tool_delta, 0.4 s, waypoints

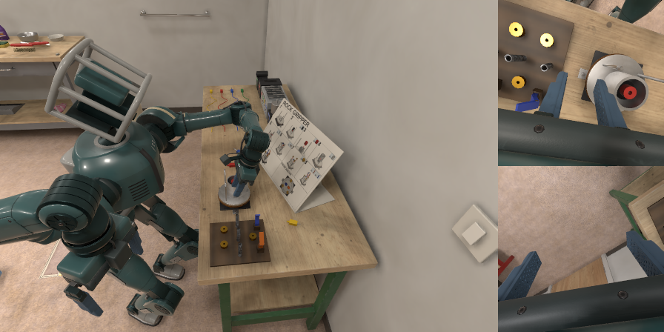R -230 488 237, 0 100 0, 29 0 96, 110. L -26 671 645, -31 95 -5, -17 -1 98, 35. Base. Camera 820, 2 66 75, 100 -3 0

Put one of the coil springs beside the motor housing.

R500500500 L495441531499464507495 B500500500
